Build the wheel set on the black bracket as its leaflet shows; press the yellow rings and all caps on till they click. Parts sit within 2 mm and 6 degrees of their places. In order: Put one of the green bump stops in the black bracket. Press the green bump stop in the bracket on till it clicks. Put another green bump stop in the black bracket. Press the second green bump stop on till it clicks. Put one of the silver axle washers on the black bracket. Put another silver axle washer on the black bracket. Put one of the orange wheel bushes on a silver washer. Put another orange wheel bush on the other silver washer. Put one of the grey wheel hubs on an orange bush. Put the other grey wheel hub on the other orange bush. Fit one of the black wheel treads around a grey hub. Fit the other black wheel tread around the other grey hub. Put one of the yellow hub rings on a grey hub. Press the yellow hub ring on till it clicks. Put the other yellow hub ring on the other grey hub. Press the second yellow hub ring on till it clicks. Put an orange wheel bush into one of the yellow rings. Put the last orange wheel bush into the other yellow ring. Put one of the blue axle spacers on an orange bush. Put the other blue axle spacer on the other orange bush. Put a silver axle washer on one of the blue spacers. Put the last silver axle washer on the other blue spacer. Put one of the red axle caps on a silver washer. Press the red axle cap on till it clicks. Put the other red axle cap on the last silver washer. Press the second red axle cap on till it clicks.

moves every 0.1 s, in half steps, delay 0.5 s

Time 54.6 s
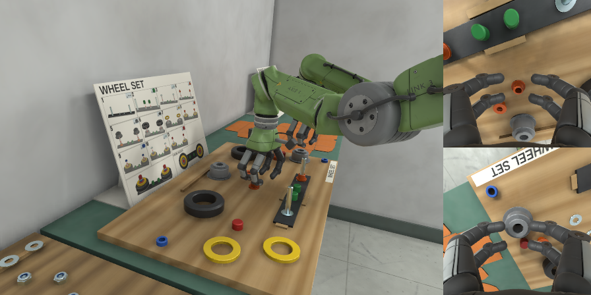C518 R573575493499600500430499428035t518475631i518526631m482525631r482475631e614523429 L531582435500600500431500428040t518528631i518473631m482473630r482527630e563519365

hold
Rt500499500
R501496497500498500500t500506500i500496500m500496500r500504500 L501504497t500494500i500504500m500504500r500496500
R501492497500492500500t500512500i500491500m500490500r500510500 L498518494t500489500i500509500m500509500r500491500
R501488497500484500500t500511500i500489500m500489500r500512500 L495528493t500488500i500512500m500512500r500488500
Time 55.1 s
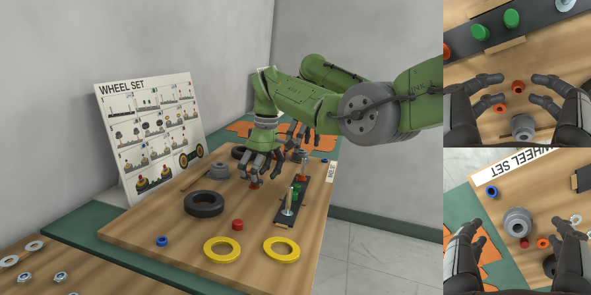C518 R573575493499600500430499428126t519428647i518572647m482573647r482428647e614523429 L531582435500600500431500428040t518528631i518473631m482473630r482527630e563519365

R501486497500482500500t500509499i500489499m500490499r500511499 L498526494t500500499i500502499m500502499r500498499
R501484497500482500500t500506500i500490500m500490500r500511500 L501518497t500506500i500501500m500500501r500499500
R501484497500482500500t500505500i500489500m500489500r500511500 L501510497t500501500i500503500m500503500r500497500
R502488499500482500500t500505500i500488500m500488500r500512500 Lt500497500
R502498499500482500500t500506500i500489500m500489500r500512500 Lt500494500
R501506497500482500500t500507500i500489500m500489500r500511500 Lt500499499i500501499m500501499r500499499
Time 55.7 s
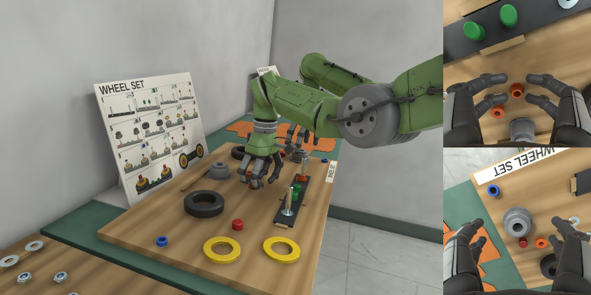C518 R573574493499600500435499424112t519437647i518565647m482565647r482435647e614523429 L530586434500600499431500428023t518518631i518480631m482480630r482520631e563520365

R501512497502484499500t500508500i500495500m500496500r500505500 Lt500498499i500503498m500504498r500496498
R501512497502488499500t500508500i500495500m500496500r500504500 Lt500497498i500506497m500507497r500493497
R501512497500490500500t500508500m500496500 Lt500496498i500506497m500508496r500493496
R499510498t500499500i500495500m500495500r500505500 L501494497
R501506497500496500500t500499500i500499500m500499500r500501500 L501486497
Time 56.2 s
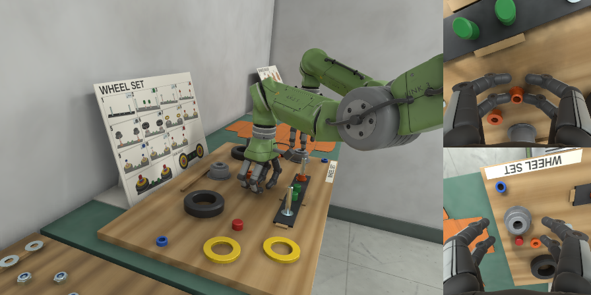C518 R573572493500600499450499413083t519447647i518547647m482547647r482454647e614523429 L530588434500600500431500428017t518517631i518484630m482483631r482516631e563521365

Rt500501500i500499500m500499500r500501500 L504472494r500494497
Rt500507499i500495499m500494499r500505499 L511456480
Rt500502500i500501500m500500499r500499500 L518446462t500503503i500494504m500500501r500500501
Rt500502500m500501500 L526446439t500501503r500500502
L532448423t500501502i500495503m500501501
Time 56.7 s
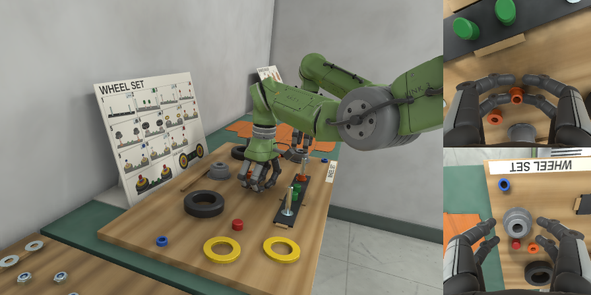C518 R573575493500600499458499409067t519457647i518540647m482541647r482460647e614524429 L530588434500600500431500428008t518514628i518490627m482484630r482515629e563521365

L535454413r500498500
L535460413
L535464420m500502500
L531468430r500497499
L523478447m500503499
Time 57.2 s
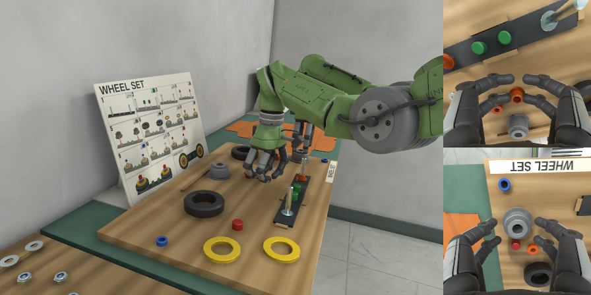C518 R573576493500600499460499409064t519459647i518539647m482539646r482461647e614524429 L533577427500600500431500428013t518515630i518487630m482484631r482516631e567520357

L514486466r500497499e513498475
L508494483e504502489
L502498495
Lm500504498r500496498
hold
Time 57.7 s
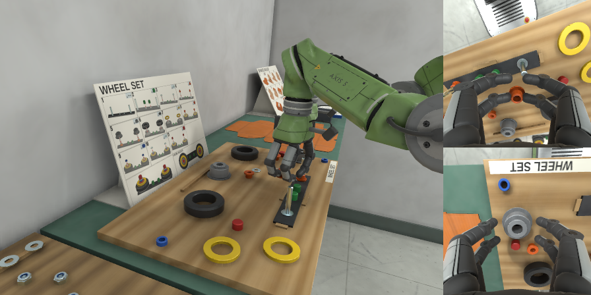C518 R573575493500600499459500409064t519460647i518540647m482540647r482460647e614524429 L542566406500600501431500428014t518515631i518485630m482484632r482516631e576518338

hold
Lm500504498
hold
Lr500496498
Lm500504498
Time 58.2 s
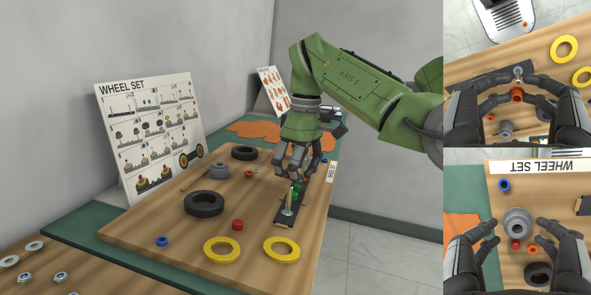C518 R573575493500600500459500409064t519460647i518540647m482540647r482460647e614525429 L544564402500600500431500428014t518515631i518485630m482484632r482516631e578518334

hold
L503502497m500505497
L506508493r500495498
L506514489
L506516489
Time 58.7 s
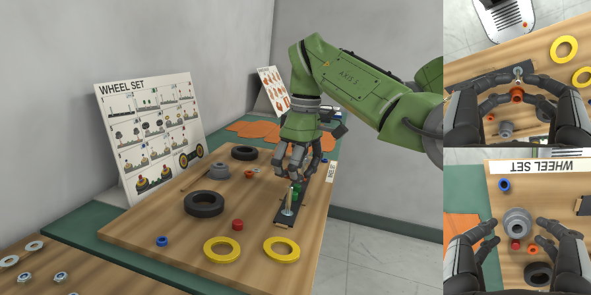C518 R573575493500600500459500409064t519460647i518540647m482540647r482460647e614525429 L544564402500600500431500428014t518515631i518485630m482484631r482516631e578518334

L506516489
L504518494r500495497
L503522497
L502528499m500505498
L502538499
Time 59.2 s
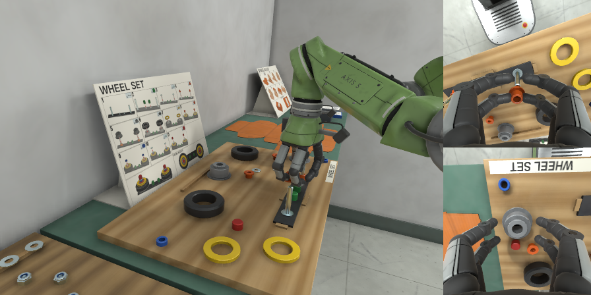C518 R573575493500600500459500409064t519460647i518540647m482540647r482460647e614525429 L545566400500600500431500428014t518515631i518485630m482485630r482516631e578519333

L501554497r500495498
L501562497
L501552497
L501534497r500494498
L501516497
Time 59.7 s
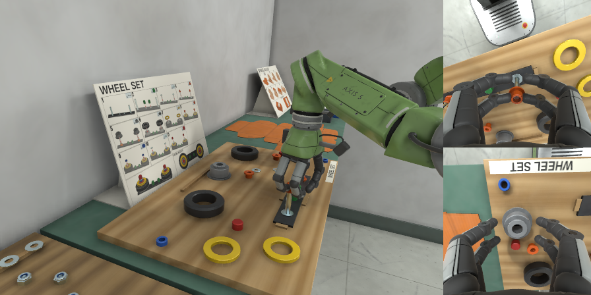C518 R573575493500600500459500409064t519460647i518540647m482540647r482460647e614525429 L545573399500600500431500428014t518515631i518485630m482484630r482516630e579521331

Lm500506498
hold
hold
R497516499t500504500i500496500m500496500r500504500 Lt500504500i500496500m500502498r500499498
R497532499t500509500i500490500m500490500r500510500 L502498499t500510500i500490500m500495498r500506498
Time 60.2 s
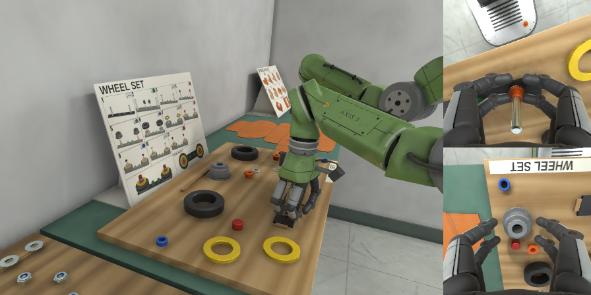C518 R573575493500600500459500409064t519460647i518540647m482540647r482460647e614525429 L545586399500600499431500428014t518515631i518485630m482484631r482515630e579526331

R499534498t500512500i500488500m500488500r500512500 Lm500493498r500508498
R500524500t500504499i500494499m500494499r500506499 L500494500m500492499r500508499
R500512500t500501500i500498500m500499500r500501500 L501478497m500494501r500506501
Rt500502500i500497500m500498500r500502500 L501460497r500503502
Rt500508499i500489498m500490498r500510498 L502442499
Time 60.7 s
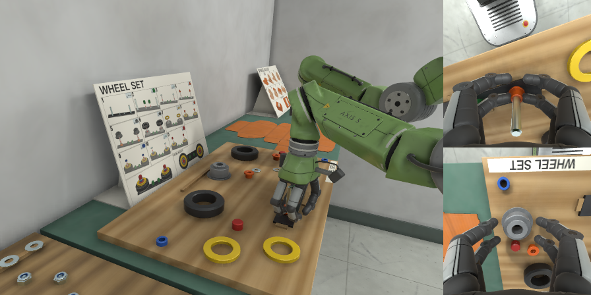C518 R573579493500600499459499409057t519464647i518537647m482536647r482464647e613526429 L545586399500600500431500428022t518519631i518482630m482483630r482517630e579526330

Rt500513497i500482495m500482495r500518495 L499432498
Rt500514496i500479494m500479494r500520494 L491440495
Ri500481494m500482495 L478458490
Rt500512497i500483495m500484496r500517495 L451478482
R501496497t500510497i500485496m500486496r500516496 L425492473
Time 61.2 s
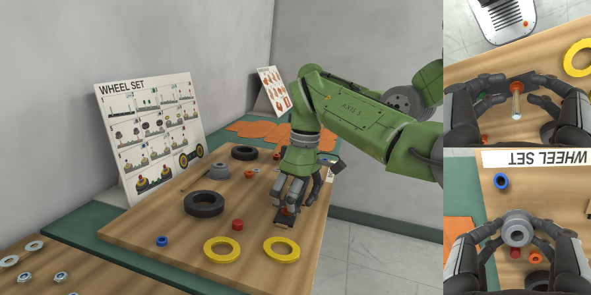C518 R572583493500600499460499409043t519470647i518529647m482530647r482470647e613527429 L545580399500600500431500428034t518525631i518475631m482475630r482525630e579524330

R498486496i500486496m500487496r500515496 L407502466
R494476492t499509498i500487497m500488497r500514497 L400506465
R476472475500496500500r500513497 L395510463
R454472459500494500500 L395510463
R438478442500492500500t500509498i500488497m500489498 L396510462
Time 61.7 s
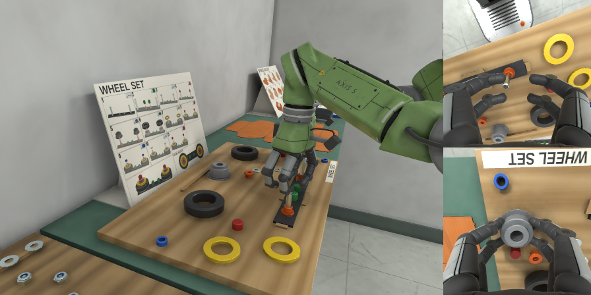C518 R572583493500600500459500409038t519473646i518527646m482527646r482472646e614527429 L538568397500600500431500428034t518525631i518475631m482475630r482525631e578520332

R429482431500490500500t500508498r500512497 L397510464
R429482422498490501500i500489497 L403508466
R436482417498490501500t500507498m500490497r500511497 L410506467
R447482412499490503500i500490497 L431504475
R455480406499488503500m500491498r500510498 L454502485
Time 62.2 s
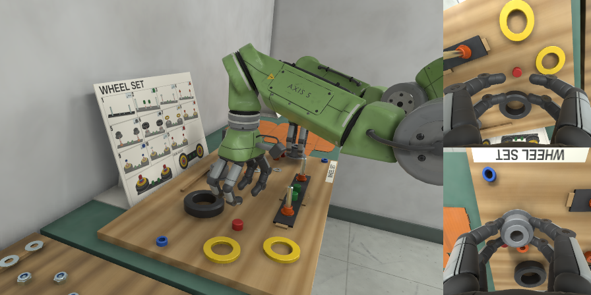C518 R563576485500600500463500407039t518472646i518527646m482527646r482472646e613524428 L507571386501600500431501428034t518525631i518475631m482475630r482525631e567521340

R466478401498488501500r500511497 L479502492
R474476398498490501500t500508498i500488497m500489497r500512497
R478476398498490501500i500487497m500488497r500513497e507494491 L502498499
R480478398498490501500
R478478398498490501500
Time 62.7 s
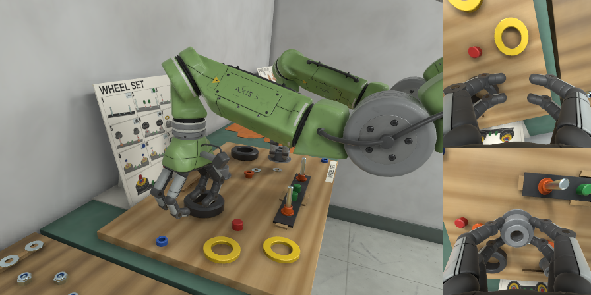C518 R547572463500600501472500404039t519472646i518528646m482527646r482472646e613522425 L486573379501600500431501428034t518525631i518475631m482475630r482525631e554521344

R477476397498490501500t499508498
R479478396497490499500
R480478398497490499500
R480478404498490501500
R482478412498490501500i500488497m500489497r500512497
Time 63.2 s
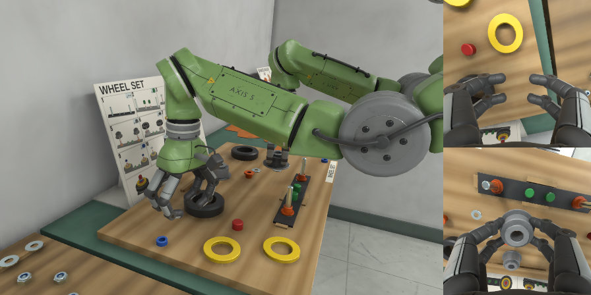C518 R541566438500600501481501402039t519472646i518527646m482527646r482472646e615520423 L485573379500600500431500428034t518525631i518475631m482475630r482525631e553521344

R487484434
R492488456498496501500
R498494479
R499496494
R502498499498500501500
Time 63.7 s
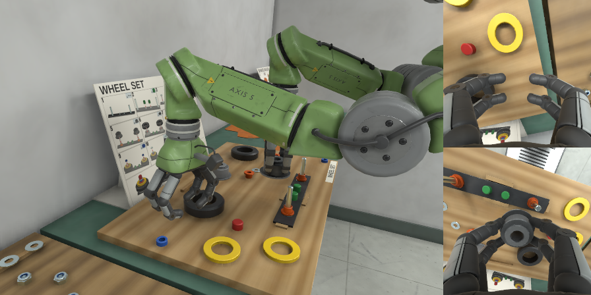C518 R534560410500600501491501400039t518472646i518527646m482527646r482472646e609514420 L485573379500600500431500428034t518525631i518475631m482475630r482525631e553521344

hold
R503500501
hold
hold
R502498499
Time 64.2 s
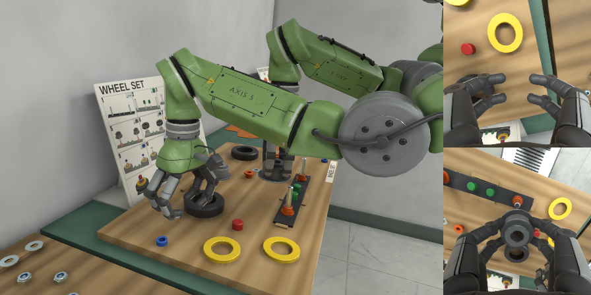C518 R533559403500600500493500400039t518472646i518527646m482528646r482472646e607513419 L485573379500600500431500428034t518525631i518475631m482475630r482525631e553521344

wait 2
Lt500502502i500498502m500498503r500502502
Lt500512510i500488510m500488511r500512510
Lt500528517i500470517m500470517r500530517
Lt500538514i500463514m500463514r500537514
Lt500532506i500468506m500468506r500532506
Lt500522499i500478499m500479499r500521499
Lt500510498
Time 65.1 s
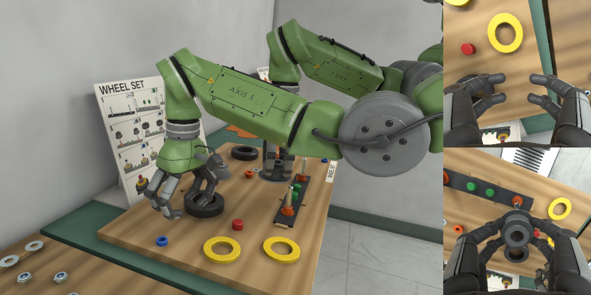C518 R533559403500600500493500400039t518472646i518527646m482528646r482472646e607513419 L485573379500600500431500428041t518529634i518472634m482471634r482529634e553521344

Li500495499m500495499r500505499
hold
hold
R513502499 Lt500493500i500507500m500507500r500493500
R523508497 Lt500488500i500512500m500512500r500488500
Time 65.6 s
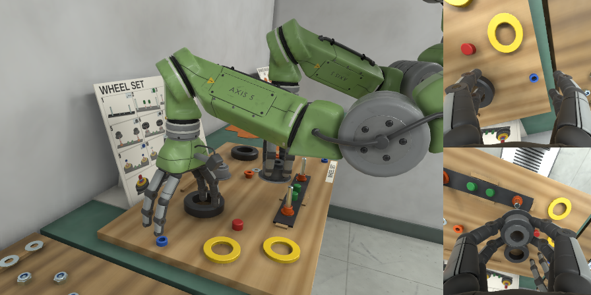C518 R533559404500600500493500400039t518472646i518527646m482528646r482472646e607513419 L485573379500600500431500428126t518573647i518428647m482428647r482572647e553521344

R533512497 Lt500495501i500506502m500506502r500494502
R540516496 Lt500501500i500501500m500500499r500500499
R536514498 Lt500500499i500502500m500503500r500497500
R525512498 Lt500498499i500502499m500502499r500498499
R514514498 Lt500496500i500503500m500503500r500497500
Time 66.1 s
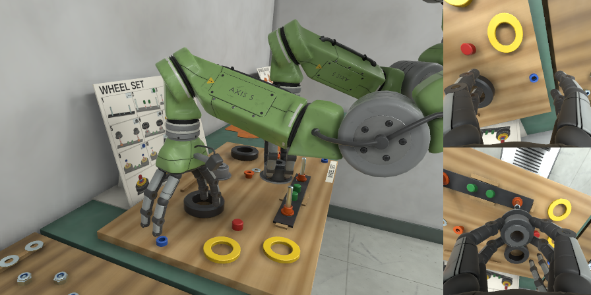C518 R534559403500600500493500400039t518472646i518527646m482528646r482472646e608513419 L485573379500600500431500428123t518570647i518430647m482430647r482570647e553521344

R506518499 Lt500496501i500506501m500506501r500494501
R502526499 Lt500490502i500515502m500515502r500485502
R502534499 Lt500501500i500500499m500501500r500499500
R502548499 Lt500496500i500506500m500506500r500494500
R502558499 Lt500504498i500492498m500492498r500508498
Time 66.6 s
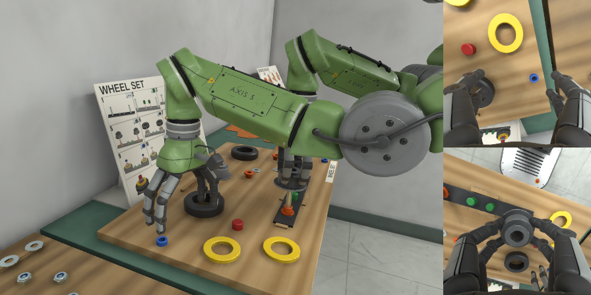C518 R542564403499600500493500400039t518472646i518527646m482528646r482472646e616515421 L485573379500600500431500428112t518564646i518437647m482437647r482563647e553521344

R502550499 Lt500502499
R502534499
R502518499
Li500499500r500501500
hold
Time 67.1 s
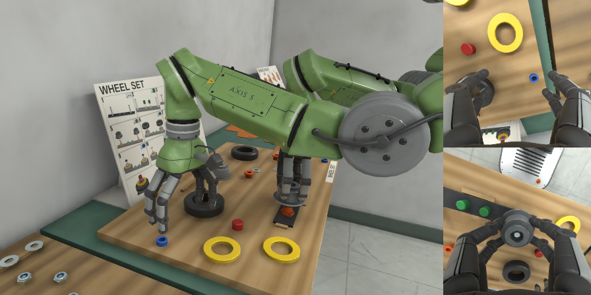C518 R542573403500600500493500400039t518472646i518527646m482528646r482472646e617518421 L485573379500600500431500428099t518559647i518445648m482445648r482555648e553521344

hold
Rt500506498i500491498m500491498r500509498 L502498499
R503498501t500502500i500497500m500497500r500503500 L502496499
Rt500499500i500501500m500501500r500499500
R502496499t500499500i500501500m500501500r500499500
R502482499t500498500i500502500m500502500r500498500
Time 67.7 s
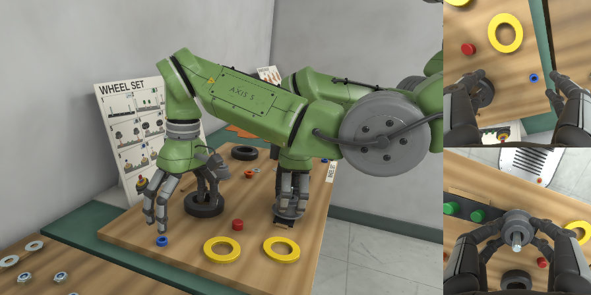C518 R542580402500600500493500400039t518472646i518527646m482527646r482472646e617521421 L485573379500600500431500428109t518562646i518438646m482438646r482562646e553521344

R500464500t500498500i500502500m500502500r500498500
R495446509500502500500t500494500i500506500m500506500r500494500
R489436520500504500500t500491500i500510500m500510500r500490500 L503498501
R473444542500506500500t500492500 L503494507
R455460563500506500500 L505492517
R444480577500506500500 L507492527
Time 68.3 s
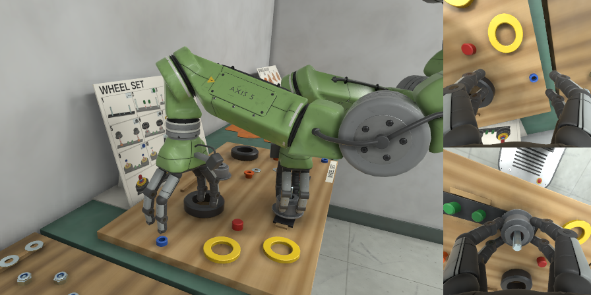C518 R542578402500600500493500400043t519470646i518530647m482530646r482470646e617521421 L485573379500600500431500428109t518562646i518438646m482438646r482562646e553521344

R439496581502508499500 L509494535
R440506583502508499500 L511496545
R442512582501508502500 L515500555
R442514582501506502500 L516502556
R442514582503506501500 L516504552
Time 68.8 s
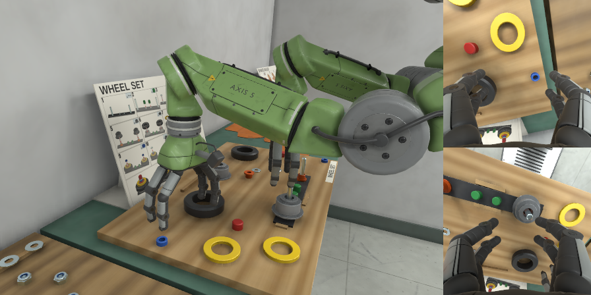C518 R536565411499600499489499401062t519461646i518539647m482539646r482461646e612516421 L486572381500600500431500428109t518562646i518438646m482438646r482562646e553520345

R440514583503508501500 L513504546
R441516580501508502500 L510506539
R448520570501506502500 L507502532
R457524558503504503500 L508502523
R476526534503504503500
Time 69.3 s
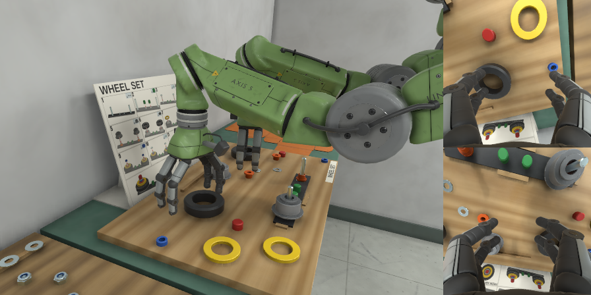C518 R520566433500600499483499402063t519460646i518540646m482540646r482460646e595515425 L489572393500600499431500428109t518562646i518438646m482438646r482562646e552519350

R490524513 L504500500
R498516501
R501504497501500502500
hold
hold
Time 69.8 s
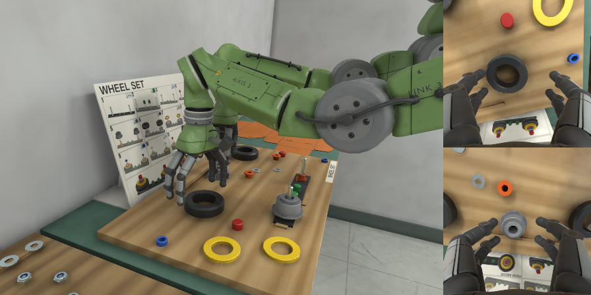C518 R505571453501600499477499403063t519460646i518540646m482540646r482460646e579513433 L491573404500600500431500428109t518562646i518438646m482438646r482562646e550518355

hold
hold
L502498499
hold
hold
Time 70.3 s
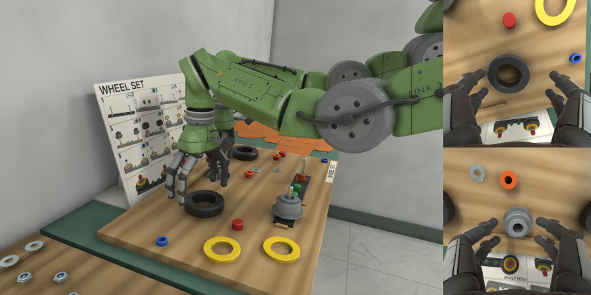C518 R503575455500600500476500403063t519460646i518540646m482540646r482460646e578514434 L491573404500600500431500428109t518562646i518438646m482438646r482562646e550518355

R499518498t500506500i500494500m500494500r500506500 L504488505
R499536498t500511500i500489500m500489500r500511500 L508484509
R499536498t500508500i500492500m500492500r500508500 L517498519
R499524498t500504499i500493499m500493499r500507499 L522518525
R502512499t500502500i500498500m500499500r500502500 L516530522
Ri500497500m500498500r500503500 L508530508
Rt500507499i500490498m500491498r500509498 L503516501
Rt500512497i500482496m500482496r500517496 L502504499
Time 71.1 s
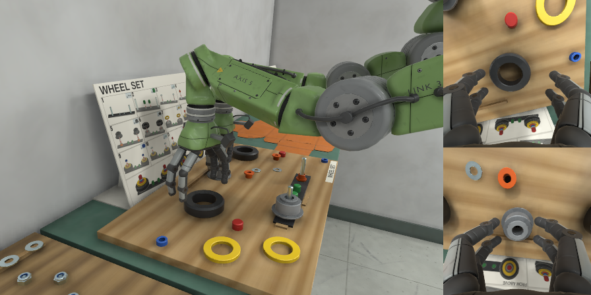C518 R503579455500600500476500403054t519466647i518535647m482535646r482465647e577516434 L492571405500600500431500428109t518562646i518438646m482438646r482562646e550517355

Rt500513496i500481494m500481494r500519494
Rr500518495
Ri500484495m500484496r500517495
R501496497t500511497i500485496m500485496
R504486498
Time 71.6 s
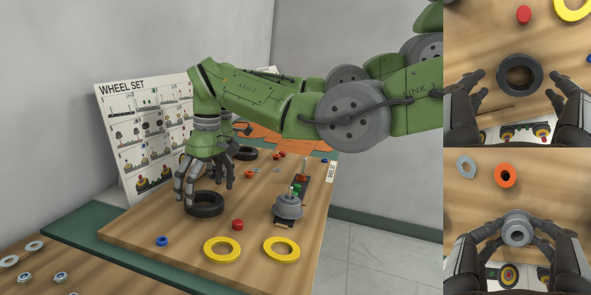C518 R503583455500600500476500403040t519472646i518528646m482528646r482472646e577517434 L495577409500600500431500428109t518562646i518438646m482438646r482562646e551519357

R510476498500498500500
R529466496500496500500
R553460492500494500500t499510497m500486496r500516496
R576458489500492500500i500486496r500515496
R591460489500492500500
R597462489499492498500i500485496r500516496
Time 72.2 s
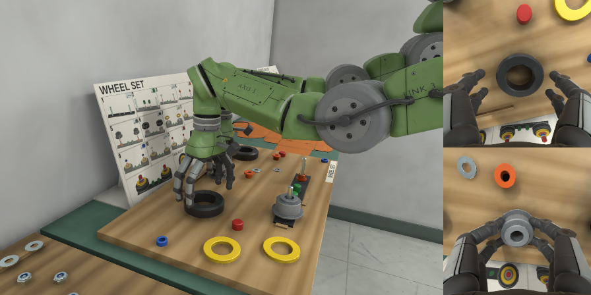C518 R503582455500600500476500403038t519473646i518527646m482527646r482473646e578517433 L495578409500600500431500428109t518562646i518438646m482438646r482562646e551519357

R597464489499490498500
R597464489499490498500
R597464489499492498500
R593466488499492498500
R583470490499492498500
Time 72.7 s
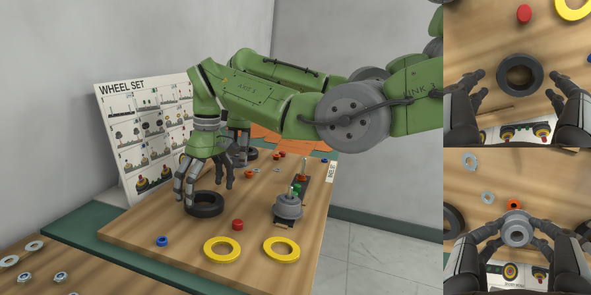C518 R518572453499600500481500402038t519473646i518527646m482527646r482472646e592518430 L495578409500600500431500428109t518562646i518438646m482438646r482562646e551519357

R564478492501494497500
R543486493501496497500
R523494497
hold
R502498499499500498500
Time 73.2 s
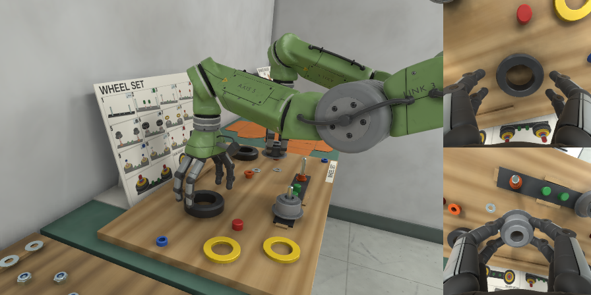C518 R546561450498600500490500400038t519473646i518527646m482527646r482473646e618515422 L495577409500600500431500428109t518562646i518438646m482438646r482562646e551519357

hold
hold
hold
hold
hold
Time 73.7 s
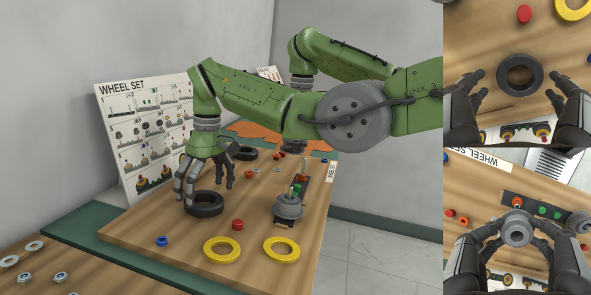C518 R553559449499600500493500400038t519473646i518527646m482527646r482473646e623514420 L495578409500600500431500428109t518562646i518438646m482438646r482562646e551519357

R510504498
R520508496
R533512495
R539514494
R534514494
R524510494
R512512497
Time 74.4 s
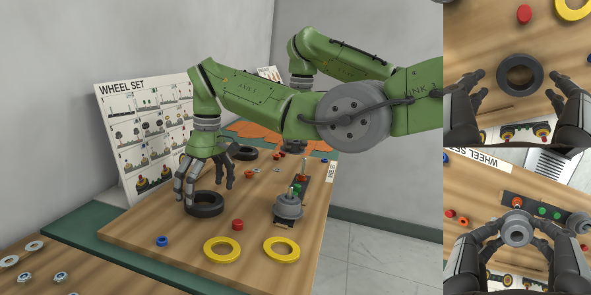C518 R554559449500600500493500400038t519473646i518527646m482527646r482473646e623514419 L495578409500600500431500428109t518562646i518438646m482438646r482562646e551519357

R504518498
R500526500
R502534499
R501548497
R501558497
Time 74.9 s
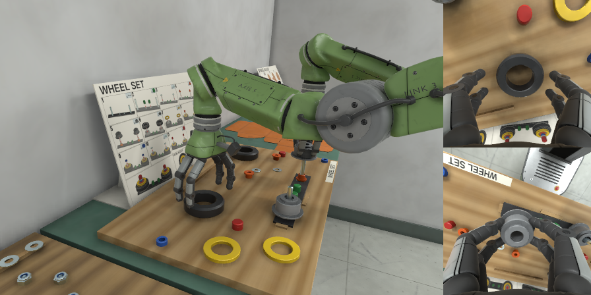C518 R562563448500600500493500400038t519473646i518527646m482527646r482473646e631515416 L495577409500600500431500428109t518562646i518438646m482438646r482562646e551519357

R502550499
R502534499
R501516497
R501504497
hold
